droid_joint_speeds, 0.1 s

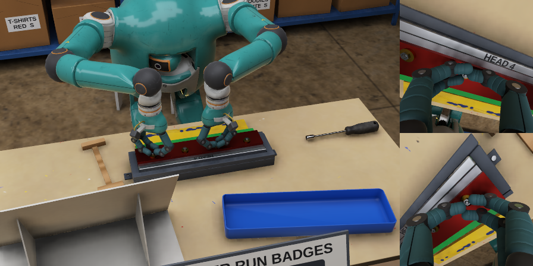R joints 122 54 -72 76 -82 98 2, 603 -141 61, 0 1 -100, -66 -75 -1, 0, tips 0 -9 130, 12 11 132, -12 0 127. L joints 128 36 -76 61 -81 97 -20, 613 35 60, 0 1 -100, 29 -96 -1, 0, tips 0 10 130, 12 1 127, -12 -11 132. Torso joints 347. Base. Camera 1699 -270 1021, -76 18 -63, 23 97 -1

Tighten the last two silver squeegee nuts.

[0.05, -0.03, -0.12, -0.08, 0.08, -0.07, 2.03, 1.00, 0.000, 0.000, 0.000, 0.000, 0.000, 0.000, 0.000, 0.000, 0.000, -0.04, -0.06, 0.08, -0.05, -0.08, 0.03, -2.15, 1.00, 0.000, 0.000, 0.000, 0.000, 0.000, 0.000, 0.000, 0.000, 0.000, 0.004, 0.000, 0.000, 0.00]
